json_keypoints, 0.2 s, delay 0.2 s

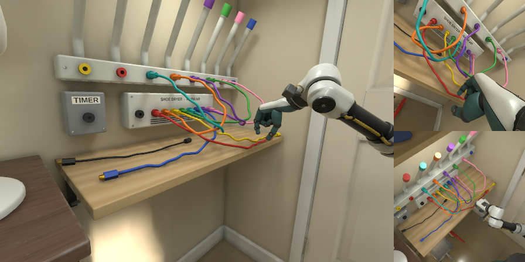R 446 -392 850, 19 -18 -97, 83 -50 25, 14, tips 15 26 125, 15 68 125, 6 43 74, -10 40 66, -21 39 59. Base. Camera 406 255 979, 39 -90 -20, -92 -40 3
{"arm": {"points": [423.6, -370.3, 965.7, 431.7, -383.6, 845.5, 460.2, -400.9, 854.3], "thumb": [14.5, 25.9, 124.5], "index": [15.0, 67.7, 125.1], "middle": [6.4, 43.1, 73.8], "ring": [-9.6, 39.8, 65.9], "little": [-21.1, 39.0, 59.4]}, "base": [0.0, 0.0, 0.000]}

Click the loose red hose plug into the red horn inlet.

{"arm": {"points": [409.8, -403.3, 943.5, 410.4, -453.8, 833.3, 439.8, -467.1, 844.9], "thumb": [14.7, 25.8, 124.5], "index": [14.8, 67.6, 125.1], "middle": [6.3, 43.2, 73.1], "ring": [-9.7, 39.7, 66.0], "little": [-21.3, 39.5, 59.1]}}
